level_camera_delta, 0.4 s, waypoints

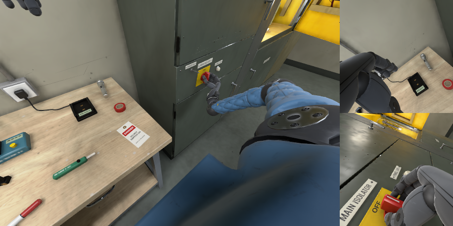R 226 415 700, -51 -31 80, 84 1 54, 27, tips 18 25 123, 25 68 125, 6 68 125, -15 70 121. L -280 36 338, 0 100 0, 65 0 -76, 96, tips 17 13 122, 29 -106 123, 6 -107 125, -18 -107 121. Camera 516, 0 72 69, 100 0 0

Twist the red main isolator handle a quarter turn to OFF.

R515501482500500500506t498497500i500503500m500503500r500502500 L503514502500500500486t500489501i499511501m500513500r501513500
